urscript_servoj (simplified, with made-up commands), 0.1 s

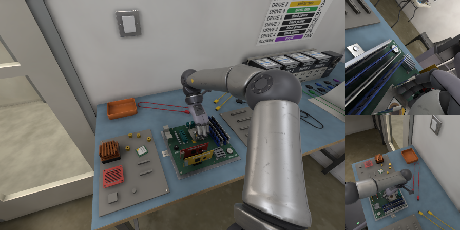R joints 136 40 14 76 145 102 12, 419 -340 27, 0 0 -100, -98 19 0, 45, tips 12 11 104, 17 67 105, 3 70 105, -11 63 102. Torso joints 653. Base. Head -30 42. Camera 123 -44 476, 64 -37 -67, -50 -87 0
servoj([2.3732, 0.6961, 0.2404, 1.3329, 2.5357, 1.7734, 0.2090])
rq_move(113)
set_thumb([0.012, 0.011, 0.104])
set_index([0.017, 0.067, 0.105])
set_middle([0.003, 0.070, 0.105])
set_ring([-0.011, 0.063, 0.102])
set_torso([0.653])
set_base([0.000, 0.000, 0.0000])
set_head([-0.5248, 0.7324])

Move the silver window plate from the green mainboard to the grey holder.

servoj([2.3927, 0.6934, 0.2407, 1.3282, 2.5387, 1.7960, 0.2101])
rq_move(160)
set_thumb([0.013, 0.026, 0.102])
set_index([0.017, 0.059, 0.104])
set_middle([0.003, 0.066, 0.104])
set_base([0.000, 0.000, -0.0001])
set_head([-0.5269, 0.7324])
